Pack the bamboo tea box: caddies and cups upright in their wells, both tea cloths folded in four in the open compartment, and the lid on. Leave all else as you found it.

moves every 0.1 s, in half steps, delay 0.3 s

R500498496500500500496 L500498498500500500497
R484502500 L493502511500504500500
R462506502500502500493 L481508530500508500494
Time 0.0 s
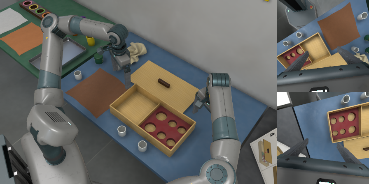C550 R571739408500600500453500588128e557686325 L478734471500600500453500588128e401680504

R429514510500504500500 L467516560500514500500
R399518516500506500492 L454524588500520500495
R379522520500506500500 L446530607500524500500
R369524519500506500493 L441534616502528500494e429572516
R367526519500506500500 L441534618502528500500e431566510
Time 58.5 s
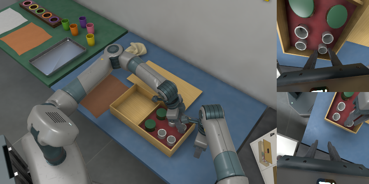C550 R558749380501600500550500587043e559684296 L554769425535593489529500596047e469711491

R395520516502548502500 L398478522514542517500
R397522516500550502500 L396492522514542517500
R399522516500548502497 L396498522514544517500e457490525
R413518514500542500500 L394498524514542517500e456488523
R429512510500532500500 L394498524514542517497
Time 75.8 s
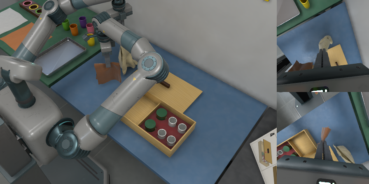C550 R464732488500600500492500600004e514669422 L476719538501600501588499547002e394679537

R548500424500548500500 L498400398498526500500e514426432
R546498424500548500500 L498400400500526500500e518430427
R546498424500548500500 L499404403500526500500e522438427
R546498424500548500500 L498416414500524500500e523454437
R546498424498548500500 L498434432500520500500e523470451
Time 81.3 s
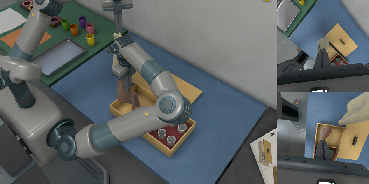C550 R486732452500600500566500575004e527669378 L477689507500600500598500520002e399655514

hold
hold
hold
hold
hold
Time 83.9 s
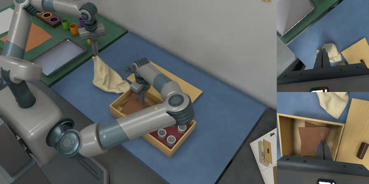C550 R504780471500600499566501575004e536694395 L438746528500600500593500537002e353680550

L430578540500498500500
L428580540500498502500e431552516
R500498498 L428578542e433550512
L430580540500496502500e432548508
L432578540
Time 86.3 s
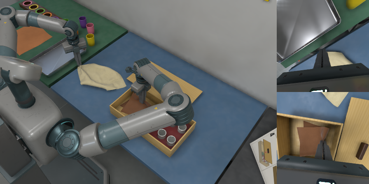C550 R505781471500600500566500575004e536694395 L407782547500600500591500541002e323703556

hold
R498496498
R498492498
R498474498
R500450498
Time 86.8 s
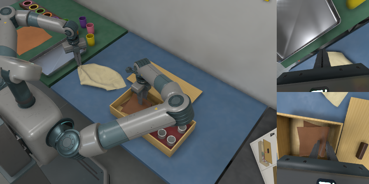C550 R505781471500600500566500575027e536694394 L407782547500600500591500541002e323703556

R498418500
R492396503500504500503
R472398519500514500500e474442521
R448414536500524500500e465440548
R425446551498534500500e460446575
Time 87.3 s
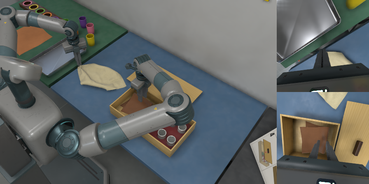C550 R504770471500600501566499575030e535689393 L407782547500600500591500541002e323703556

R412474560500540500503e458460587
R407494563500544500500e455468596
R407502565500544500500e451474596
R407502563500544500500e447476597
R411502563502542500503e446480591
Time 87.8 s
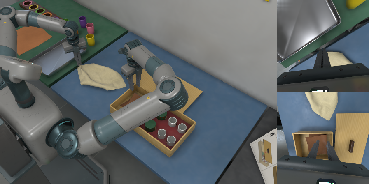C550 R489759483500600500583500556033e527679405 L407782547500600500591500541002e323703556

R422502553502536500500e450482576
R438502541502530502500
R462500522
R483500510
hold
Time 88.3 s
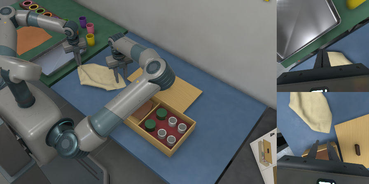C550 R473760493501600500594499534036e517674423 L407782547500600500591500541002e323703556

hold
R500498498500500500500
hold
R496508500
R493526509500496500500
R486552518500492500500
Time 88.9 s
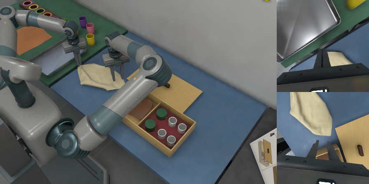C550 R471760495500600500595500530036e515673425 L407782547500600500591500541002e323703556

R481576528500490500500
R481594526500490500500
R486600520e496554549
R491590509502496500500
R496574502
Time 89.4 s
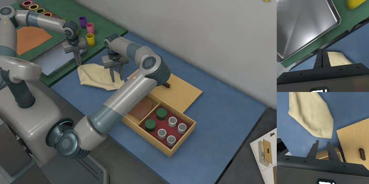C550 R469768499500600500594500534036e514680432 L407782547500600500591500541002e323703556

R498550498
hold
R500510496500500500464
R500502496
hold
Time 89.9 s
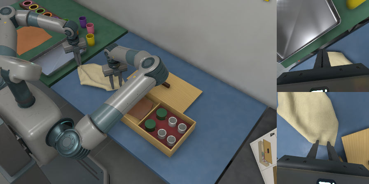C550 R468785501500600500593500536036e514687437 L407782547500600500591500541002e323702556

hold
hold
hold
R500474498 L500470498
R500444498 L502442500
R504406502 L507406505
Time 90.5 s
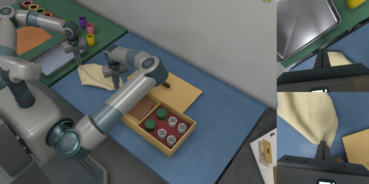C550 R467785501500600500593500536002e514687437 L407782547500600500591500541002e323703556

R508382503 L513384509e511450489
R516370512 L524376519500502500500e523444489
R525370521500502500500 L536376530e537442490
R536376532 L547382541500504500500e551448492
R545382541500504500500 L556388548e562452493
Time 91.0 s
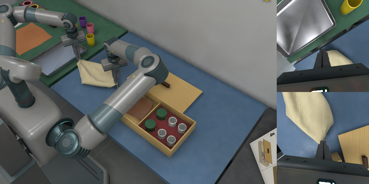C550 R469768502500600500593500536002e513679433 L409765549500600500591500541002e324695554

R552386546500504500500 L560392551502504500500e570454492
R554388548500504500500 L562396553502504500500e575454489
R556390550502504500500 L563396555502506500500e579456487
R554396548502504498500 L561402553e581460487
R547422539502504498500 L549430543502504500500e569472490
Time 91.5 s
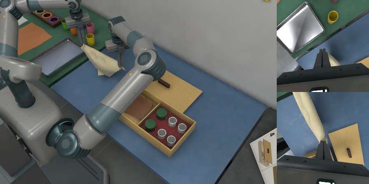C550 R479742511500600499594501533002e509671431 L421740560500600499592500538002e335685552

R533458526500504498500 L535468526
R508504499 L508514499502502500500
R483540474 L483546472
R462562452 L462562452
R453566441 L451564441
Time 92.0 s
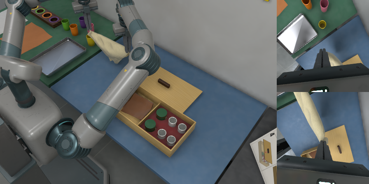C550 R486730518500600500595500531002e505669435 L429730567500600500593500536002e346680551

R449568437e525506473 L449564437e445528508
R450568437 L451568439e446528506
R451570439 L451570439e452528505
R453572441 L451572441e457534507
R453572443 L453572441e459534507
